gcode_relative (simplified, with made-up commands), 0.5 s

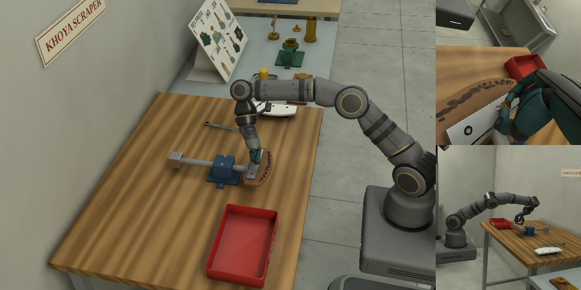R 515 -1 82, 0 0 -100, -40 92 0, 4, tips 15 27 90, 16 48 91, 5 38 52. Base. Camera 272 1031 1023, 25 -73 -63, -96 -28 -6

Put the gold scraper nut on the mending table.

G91 G1 X-0.4 Y-5.2 Z4.1 A0.0 B0.0 C-0.8 S0.0
